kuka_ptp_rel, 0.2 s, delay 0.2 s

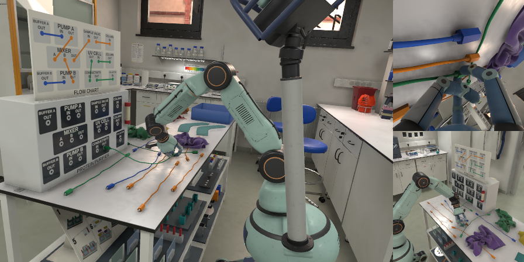R joints 4 23 102 -49 62 129, 434 -199 9, -14 -67 -73, -14 -72 68, 20, tips 0 28 102, 12 5 143, -12 4 143. Torso joints 145. Base. Camera 10 928 455, 27 -93 -25, -95 -29 8

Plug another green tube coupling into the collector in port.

GRIP(15.8)
SET_index({index_x 0.0, index_y 1.1, index_z 0.6})
